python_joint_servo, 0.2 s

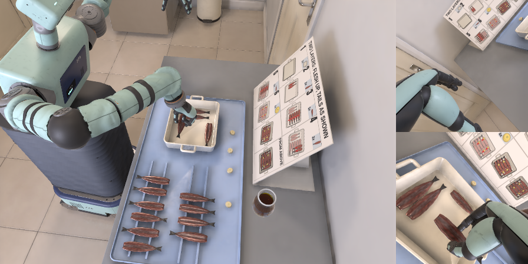R joints 125 55 -98 99 -107 82 -138, 549 -90 72, -33 -3 -94, 94 5 -33, 12, tips 13 23 104, 13 57 105, 5 37 58. L joints 91 112 -38 126 131 -97 75, 434 323 225, 0 0 -100, -100 0 0, 81, tips 13 10 103, 18 -89 104, 3 -90 105. Torso joints 140. Base. Camera 725 -654 827, -12 58 -81, 98 20 0
right.servo_j([2.177, 0.963, -1.707, 1.727, -1.868, 1.439, -2.406])
right.gripper.move(0.012)
right.move_thumb(0.013, 0.023, 0.104)
right.move_index(0.013, 0.057, 0.105)
right.move_middle(0.005, 0.037, 0.058)
left.servo_j([1.581, 1.959, -0.670, 2.193, 2.282, -1.695, 1.306])
left.gripper.move(0.081)
left.move_thumb(0.013, 0.010, 0.103)
left.move_index(0.018, -0.089, 0.104)
left.move_middle(0.003, -0.090, 0.105)
torso.move(0.140)
base.move(0.000, 0.000, 0.000)

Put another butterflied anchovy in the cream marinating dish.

right.servo_j([2.170, 0.941, -1.699, 1.738, -1.869, 1.431, -2.388])
right.gripper.move(0.000)
right.move_thumb(0.013, 0.026, 0.103)
right.move_index(0.014, 0.055, 0.105)
